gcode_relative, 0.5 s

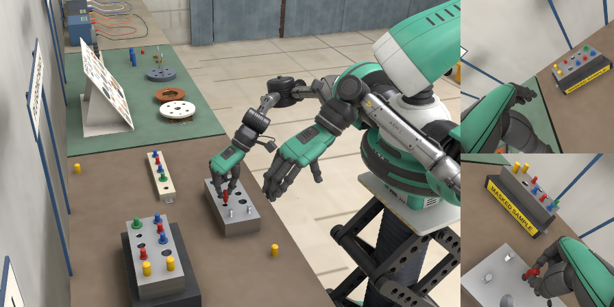R 482 -190 95, 2 0 -100, 99 17 2, 1, tips 15 36 124, 16 59 125, 7 45 62, -10 42 56, -22 42 51. L 458 137 331, 0 0 -100, -100 0 0, 96, tips 15 12 123, 21 -106 124, 4 -106 125, -13 -107 122, -28 -104 102. Base. Camera 869 822 880, -32 -80 -52, -93 37 0

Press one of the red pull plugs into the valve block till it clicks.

T1 G91 G1 X0.8 Y-1.3 Z-17.0 A0.7 B-0.8 C0.5 S0.0
T1 M100 (thumb) 0.0 3.0 -1.0
T1 M100 (index) 0.0 -3.0 -1.0
